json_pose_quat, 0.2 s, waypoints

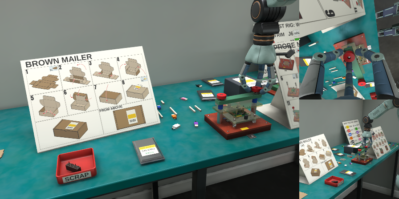R 380 -62 131, 0 0 -100, -64 77 0, 35, tips 0 -25 147, 22 13 147, -22 12 147. Base. Camera -232 486 424, 89 -24 -39, -28 -96 -5
{"arm": {"position": [0.380, -0.062, 0.131], "rotation": [0.000, -0.337, 0.941, 0.001], "gripper": 0.035, "thumb": [0.000, -0.025, 0.147], "index": [0.022, 0.013, 0.147], "middle": [-0.022, 0.012, 0.147]}, "base": [0.000, 0.000, 0.000]}

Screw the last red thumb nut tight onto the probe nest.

{"arm": {"rotation": [0.000, -0.469, 0.883, 0.001]}}
